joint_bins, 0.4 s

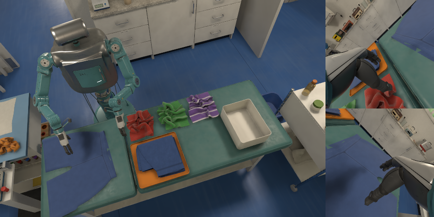R joints 34 32 -30 98 25 -72 27, 554 -241 833, 0 0 -100, 100 7 0, 96, tips 15 -12 123, 21 106 124, 4 106 125. L joints 29 12 -30 103 1 -85 35, 530 142 833, 0 0 -100, -100 -7 0, 79, tips 15 0 124, 21 -94 125, 4 -94 125. Torso joints 302. Base. Camera 1352 340 2253, -54 8 -84, 24 97 -7

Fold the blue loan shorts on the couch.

128 128 128 128 128 128 128 255 128 128 128 128 128 128 128 128 128 128 128 128 128 128 128 128 211 128 128 128 128 128 128 128 128 128 128 156 57 132
